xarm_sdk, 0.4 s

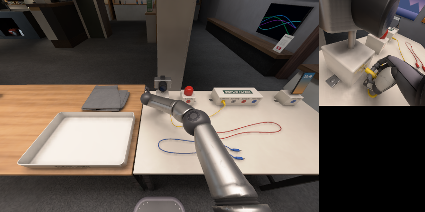R 664 -21 30, 48 6 -88, 12 -99 0, 2, tips 16 29 89, 15 49 91, 5 38 53, -9 36 47. Base. Head 0 46. Camera 130 -2 567, 69 0 -72, 0 -100 0
arm.set_servo_cartesian([664.3, -21.0, 30.2, 179.9, -28.7, 7.0])
arm.set_gripper_position(17)
arm.move_thumb(15.5, 29.0, 89.5)
arm.move_index(15.4, 48.6, 91.4)
arm.move_middle(5.3, 37.8, 52.7)
arm.move_ring(-8.7, 35.9, 47.1)
base.move(0.0, 0.0, 0.0)
head.move(0.0, 46.0)

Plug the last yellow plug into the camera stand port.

arm.set_servo_cartesian([676.0, -17.7, 31.4, 179.9, -28.8, 7.2])
arm.set_gripper_position(0)
arm.move_thumb(17.4, 50.7, 75.0)
arm.move_index(20.3, 26.9, 74.3)
arm.move_middle(5.4, 37.8, 52.7)
arm.move_ring(-8.7, 35.9, 47.0)
base.move(-0.2, 0.0, 0.0)
